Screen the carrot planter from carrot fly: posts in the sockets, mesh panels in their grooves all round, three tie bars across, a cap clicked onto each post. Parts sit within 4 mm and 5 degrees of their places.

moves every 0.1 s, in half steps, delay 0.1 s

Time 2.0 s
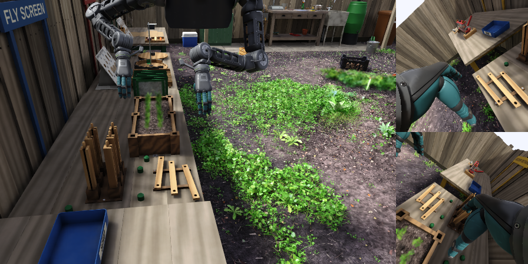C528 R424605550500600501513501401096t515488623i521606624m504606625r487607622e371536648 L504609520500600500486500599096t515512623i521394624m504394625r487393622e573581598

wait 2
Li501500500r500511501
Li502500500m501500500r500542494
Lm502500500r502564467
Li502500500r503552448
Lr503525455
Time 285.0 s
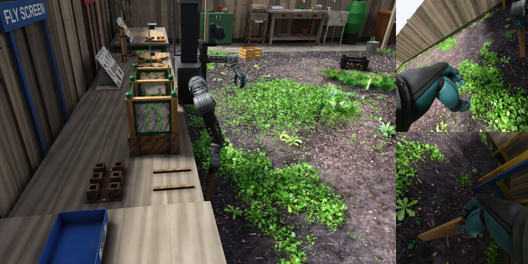C528 R529766623475594523507526404005t514537624i523557625m506558625r490543556e511638598 L589683810500600500440500580044t515483624i524424625m506423626r490460566e505647883

R500524508
R501548515
R502566521
R504568521
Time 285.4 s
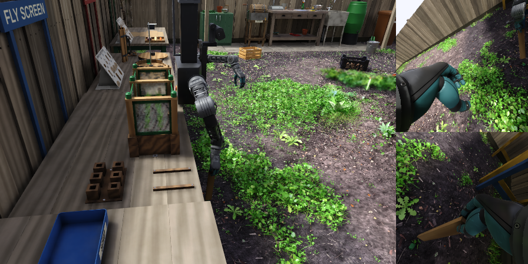C528 R529774626475594523507526404005t514537624i523557625m506558625r490543556e515646598 L589684810500600500440500580044t515483624i524424625m506423626r490460566e505647883

R502566523
R502556523
R499536524
R499516524
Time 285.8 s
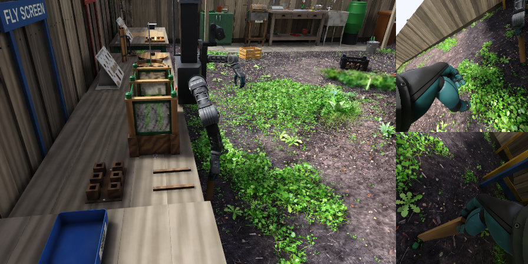C528 R529786630475594523507526404005t514537624i523557625m506558625r490543556e519658600 L589683810500600500440500580044t515483624i524424625m506423626r490460566e505647883

R498504522
R498502520
R496500520
R496500522
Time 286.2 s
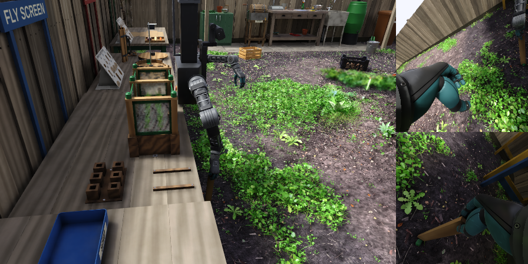C528 R529786634475594523507525404005t514537624i523557625m506558625r490543556e520661601 L589683810500600500440500580044t515483624i524424625m506423626r490460566e505647883

R496498528
R497500534
R497500536
R495500536
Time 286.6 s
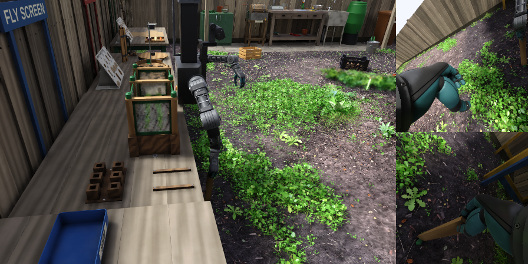C528 R528786641475594523507525404005t514537624i523557625m506558625r490543556e521664602 L589683810500600500440500580044t515483624i524424625m506423626r490460566e505647883

R495498534e513516507
R494498529
R497498526
R497500524
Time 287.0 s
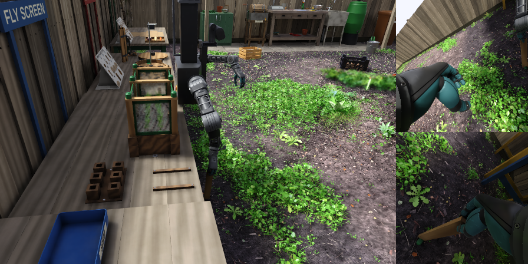C528 R527786647475594523507525404005t514537624i523557625m506558625r490543556e523668603 L590683810500600500440500580044t515483624i524424625m506423626r490460566e505647883

R498500522
R498500522
R496500522
R498500522
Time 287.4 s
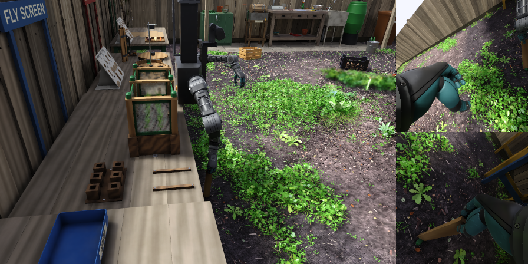C528 R527786651475594523507525404005t514537624i523557625m506558625r490543556e524671604 L589683810500600500440500580044t515483624i524424625m506423626r490460566e505647883

R498500522
R498498522
R496498520
R496498518
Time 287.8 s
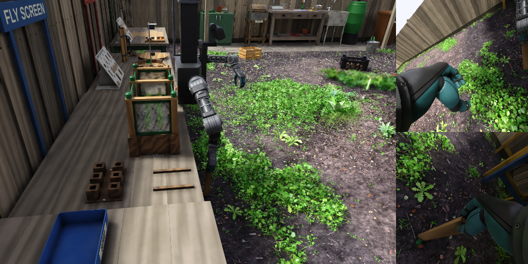C528 R526786656475594523507525404005t514537624i523557625m506558625r490543556e524673606 L589683810500600500440500580044t515483624i524424625m506423626r490460566e505647883

R500494502
R503486484
R504472472
R504458468
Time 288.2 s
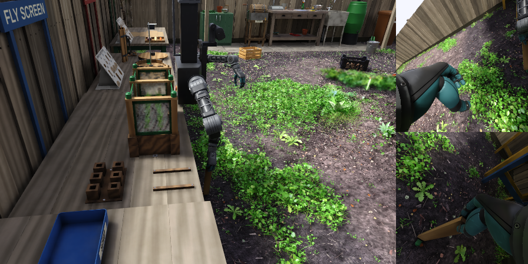C528 R526784654475594523507525404005t514537624i523557625m506558625r490543556e524671604 L589683810500600500440500580044t515483624i524424625m506423626r490460566e505647883

R504444470
R504436472
R503438476
R502448478
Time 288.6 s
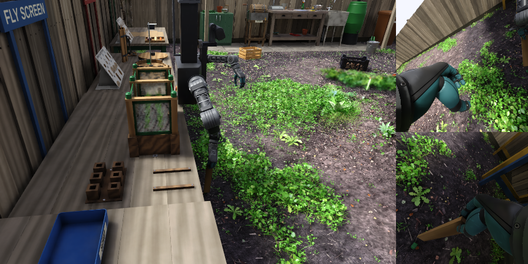C528 R527772649475594523507525404005t514537624i523557625m506558625r490543556e519658600 L589683810500600500440501580044t515483624i524424625m506423626r490460566e505647883

R500468488
hold
hold
Rt509544472i495475487m499478486
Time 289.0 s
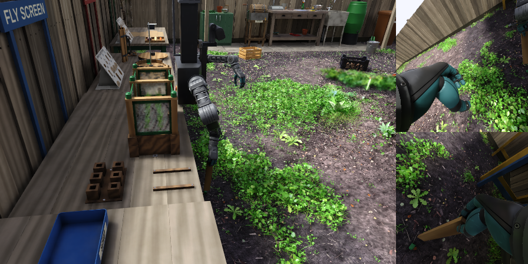C528 R527768647475594523507526404005t514537624i523557625m506558625r490543556e518654599 L589684810500600500440500580044t515483624i524424625m506423626r490460566e505647883

hold
hold
R500500498
R503500496
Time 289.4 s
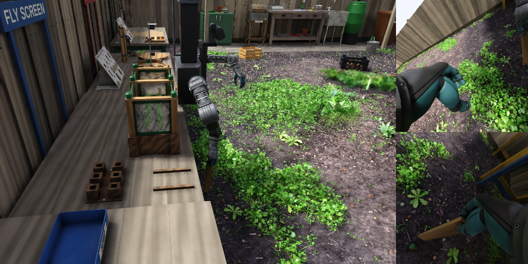C528 R527768647475594523507525404005t515537624i524557625m506558624r490543556e518654599 L589683810500600500440500580044t515483624i524424625m506423626r490460566e505647883

hold
hold
hold
hold
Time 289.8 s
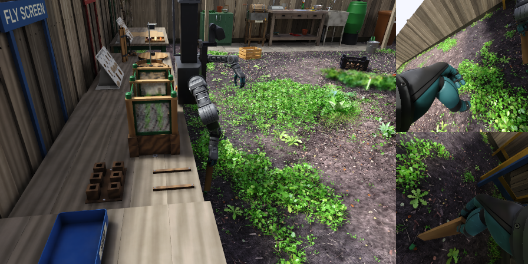C528 R527768647475594523507526404005t515537624i524557625m506558624r490543556e518654599 L589683810500600500440500580044t515483624i524424625m506423626r490460566e505647883

B500495500
B500487500
B501476500
B501467499
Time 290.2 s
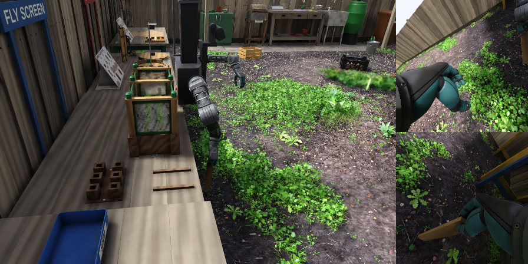C528 R528768644475594523507526404005t515537624i524557625m506558624r490543556e518654595 L590683807500600500440500580044t515483624i524424625m506423626r490460566e505647878

B500457499
B500449499
B501442499
B502436499
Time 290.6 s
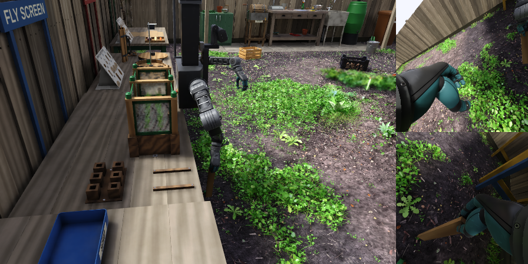C528 R530768624475594523507525404005t515537624i524557625m506558624r490543556e520654576 L592684786500600500440500580044t515483624i524424625m506423626r490460566e508647859

B501431499
B501427499
B501425499
B502425499
